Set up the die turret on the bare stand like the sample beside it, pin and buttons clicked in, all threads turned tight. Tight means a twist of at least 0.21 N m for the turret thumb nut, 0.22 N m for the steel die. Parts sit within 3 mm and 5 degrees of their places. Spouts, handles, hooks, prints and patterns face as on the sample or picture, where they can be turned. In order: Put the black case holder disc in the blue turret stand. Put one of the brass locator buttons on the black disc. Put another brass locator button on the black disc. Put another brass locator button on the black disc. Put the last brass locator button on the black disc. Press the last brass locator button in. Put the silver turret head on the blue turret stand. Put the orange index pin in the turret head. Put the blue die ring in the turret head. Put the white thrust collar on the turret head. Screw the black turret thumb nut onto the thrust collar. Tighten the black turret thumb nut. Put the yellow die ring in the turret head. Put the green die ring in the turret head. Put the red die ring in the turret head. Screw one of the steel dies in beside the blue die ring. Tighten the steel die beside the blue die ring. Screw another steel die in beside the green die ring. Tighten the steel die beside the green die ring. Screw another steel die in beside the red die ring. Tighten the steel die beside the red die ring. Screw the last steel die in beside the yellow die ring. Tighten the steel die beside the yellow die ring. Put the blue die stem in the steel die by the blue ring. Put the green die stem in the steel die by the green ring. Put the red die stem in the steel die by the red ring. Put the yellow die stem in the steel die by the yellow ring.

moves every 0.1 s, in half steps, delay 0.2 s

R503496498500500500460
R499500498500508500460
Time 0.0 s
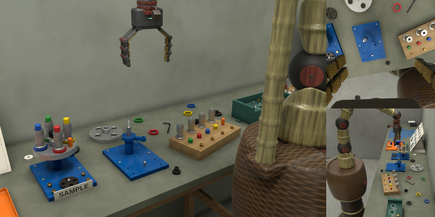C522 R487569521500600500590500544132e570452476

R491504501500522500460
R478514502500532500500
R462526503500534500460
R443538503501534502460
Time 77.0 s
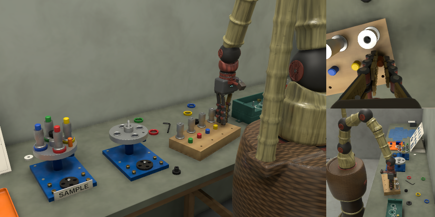C522 R564638567499600500580501559011e580477519

R501452497
R496440493499496498500
R485434488499490498500
R463434476500486500500
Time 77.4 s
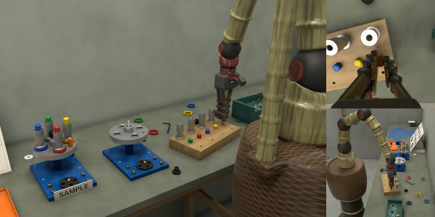C522 R563630567499600500580501560011e582471513

R442440461500484500500
R426446450500484500500
R420456444498486501500
R416466442498488501500
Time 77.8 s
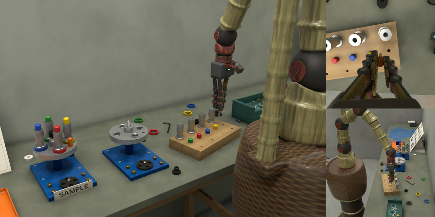C522 R554617561500600501574499568011e580464502

R414472443498490501500
R413474441498490501500
R413476441498490504500
R415478440498490504500
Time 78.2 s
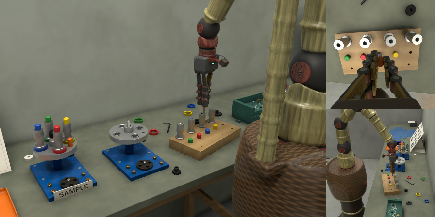C522 R538611550501600501568499573011e576461495

R413480441499490503500
R413480441498490501500
R412480439498490501500
R411484440497490502500
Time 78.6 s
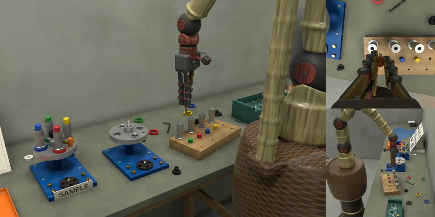C522 R518607537501600501562499579011e568460487

R412488439497488502500
R413494441499488503500
R416504442499486503500
R428518449499484503500
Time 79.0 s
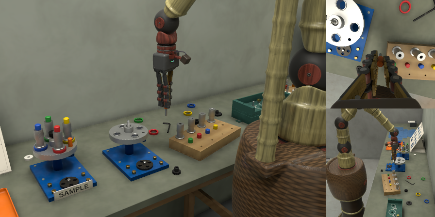C522 R499604524501600500555499583011e560461483

R446534463498484501500
R470538479498488501500
R489534490499492503500
R499520498499496503500
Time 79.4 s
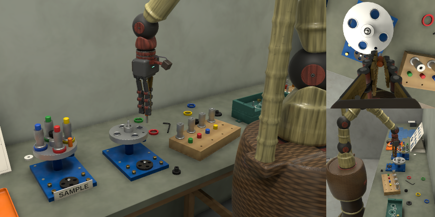C522 R485609515501600500546499589011e551466483

hold
hold
hold
R501502497
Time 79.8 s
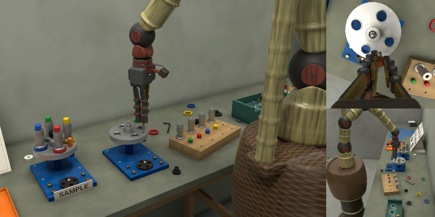C522 R484613514500600500544500590011e549467483

R501508497
R503510498
R503508498
R508506497
